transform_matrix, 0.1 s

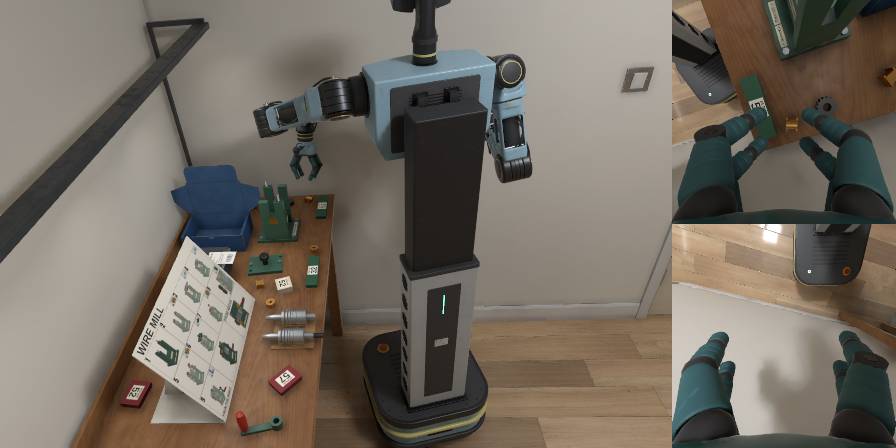R 291 -289 990, 0 0 -100, 0 100 0, 112, tips 19 -66 131, 19 66 131, -19 66 131, -19 -66 131. L 454 314 939, -22 13 -97, 54 84 -1, 35, tips 19 26 131, 19 -26 131, -19 -26 131, -19 26 131. Base. Camera -1175 445 1897, 80 -11 -59, -20 -98 -8
right matrix: -1.000 0.000 -0.002 0.291 0.000 1.000 0.000 -0.289 0.002 0.000 -1.000 0.990; gripper: 0.112; thumb: 0.019 -0.066 0.131; index: 0.019 0.066 0.131; middle: -0.019 0.066 0.131; ring: -0.019 -0.066 0.131
left matrix: -0.814 0.536 -0.224 0.454 0.521 0.844 0.127 0.314 0.257 -0.013 -0.966 0.939; gripper: 0.035; thumb: 0.019 0.026 0.131; index: 0.019 -0.026 0.131; middle: -0.019 -0.026 0.131; ring: -0.019 0.026 0.131
base: 0.000 0.000 0.000

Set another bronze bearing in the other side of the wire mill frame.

right matrix: -1.000 0.000 -0.003 0.291 0.000 1.000 0.001 -0.290 0.003 0.001 -1.000 0.990
left matrix: -0.815 0.539 -0.211 0.463 0.523 0.842 0.130 0.319 0.247 -0.004 -0.969 0.873; thumb: 0.019 0.027 0.131; index: 0.019 -0.025 0.131
